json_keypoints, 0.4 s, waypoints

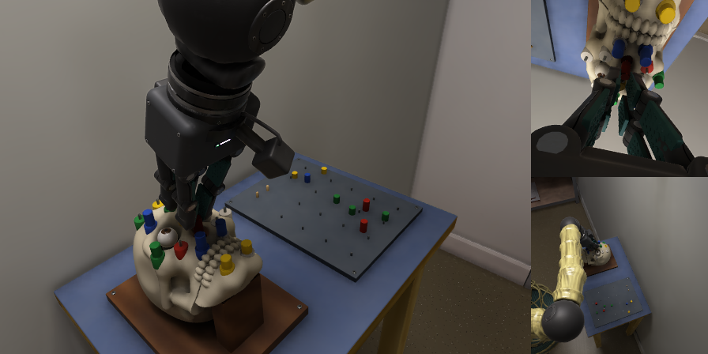R 570 135 175, 42 9 -90, -21 98 0, 10. Camera 240 244 414, 71 -46 -54, -57 -82 -5
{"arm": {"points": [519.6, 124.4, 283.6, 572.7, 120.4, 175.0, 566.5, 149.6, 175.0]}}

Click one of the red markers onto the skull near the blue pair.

{"arm": {"points": [520.5, 124.7, 271.5, 572.6, 125.2, 162.9, 568.4, 145.1, 162.9]}}
